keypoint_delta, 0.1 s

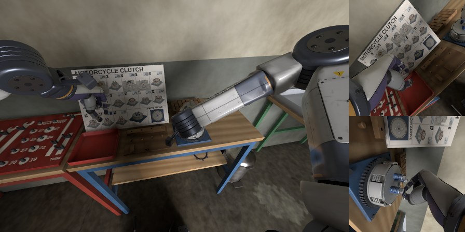R 102 373 422, 65 64 41, -48 -8 88, 0, tips 14 36 124, 16 57 125, 7 45 63, -10 42 56, -22 41 51. L -252 274 325, 0 100 0, -9 0 -100, 11, tips 15 -28 124, 15 -66 126, 7 -43 74, -10 -40 66, -22 -39 59. Base. Camera 1307, 0 65 76, 100 0 0

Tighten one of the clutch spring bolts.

R499500500501500500501500500t504517494i502486495m500500500r499501499l500500500 L500500500499500496500500505t500500500i500500500m500500500r500500500l501500500
